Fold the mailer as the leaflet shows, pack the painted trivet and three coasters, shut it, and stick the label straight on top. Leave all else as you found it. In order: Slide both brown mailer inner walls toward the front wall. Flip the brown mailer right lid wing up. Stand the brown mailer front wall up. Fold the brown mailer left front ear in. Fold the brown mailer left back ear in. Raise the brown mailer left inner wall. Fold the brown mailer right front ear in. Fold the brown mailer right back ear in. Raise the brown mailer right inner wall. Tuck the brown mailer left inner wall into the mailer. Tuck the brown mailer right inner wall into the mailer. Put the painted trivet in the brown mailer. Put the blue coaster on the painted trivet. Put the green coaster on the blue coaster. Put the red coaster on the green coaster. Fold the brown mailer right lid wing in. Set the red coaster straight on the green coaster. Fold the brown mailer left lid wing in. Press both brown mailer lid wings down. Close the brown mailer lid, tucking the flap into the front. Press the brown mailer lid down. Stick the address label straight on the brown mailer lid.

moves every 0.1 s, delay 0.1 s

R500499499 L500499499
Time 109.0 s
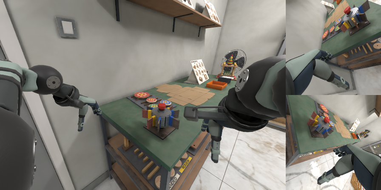C522 R542554305500600500530500595080t513490603i518589604m503590605r489590602e570515226 L452561338500600500469500405081t513510603i518411604m503411605r489410602e471516258 E517522

L500498499
R500496499e500496501 L500496499e500496501
R500492499e500492501 L500492499e500492501
R500488499e500488501 L500488499e501488501
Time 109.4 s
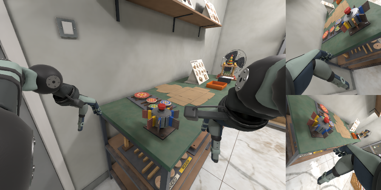C522 R542554305500600500530500595080t513490603i518589604m503590605r489590602e570515226 L452561338500600500469500405081t513510603i518411604m503411605r489410602e471516258 E517522

R500484499e500485501 L500484499e500485501
R500480499e500481500 L500481499e500481501
R500478499e500479500 L500478499e499479500
R500475499e498478500 L500474499e498478500
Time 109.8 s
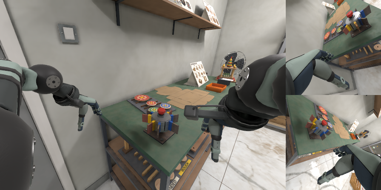C522 R542553305500600500530500595080t513490603i518589604m503590605r489590602e570516226 L452561338500600500469500405081t513510603i518411604m503411605r489410602e471517258 E517522

R500474499e498478500 L500473499e498478500
R500475498e499478500 L500475499e499478500
R500478498e500479500 L500478499e500479501
R500479499e500479501 L500479499e500479501
